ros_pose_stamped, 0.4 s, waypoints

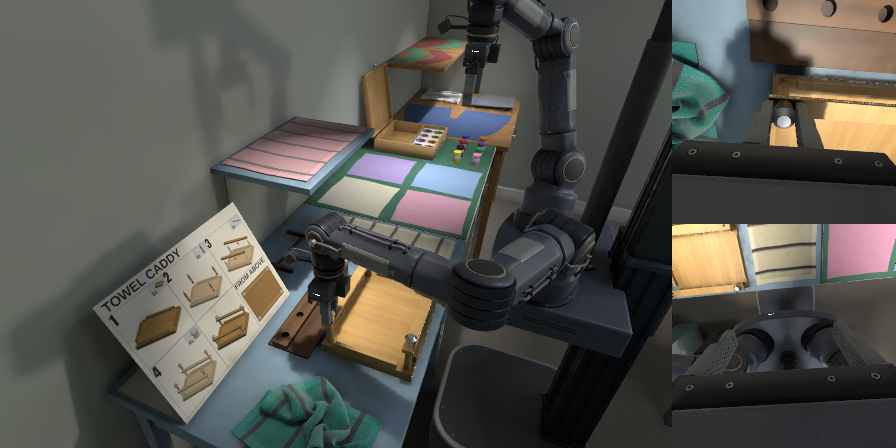R 309 -5 517, 0 0 -100, 0 -100 0, 110. L 485 430 111, 0 0 -100, 0 -100 0, 24. Base. Camera 188 1044 794, 35 -76 -54, -91 -42 0
right_pose: {position: {x: 0.3092, y: -0.0054, z: 0.5169}, orientation: {x: 1.000, y: 0.000, z: -0.001, w: 0.001}}
right_gripper: {position: 0.1100}
left_pose: {position: {x: 0.4854, y: 0.4297, z: 0.1107}, orientation: {x: 1.000, y: 0.001, z: -0.002, w: 0.002}}
left_gripper: {position: 0.0244}
base: {forward: 0.0000, left: 0.0000, turn_left: 0.000}

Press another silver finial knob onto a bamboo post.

right_pose: {position: {x: 0.3088, y: -0.0052, z: 0.5171}, orientation: {x: 1.000, y: 0.000, z: -0.001, w: 0.000}}
left_pose: {position: {x: 0.4845, y: 0.4298, z: 0.1105}, orientation: {x: 1.000, y: 0.003, z: -0.001, w: 0.002}}
left_gripper: {position: 0.0394}
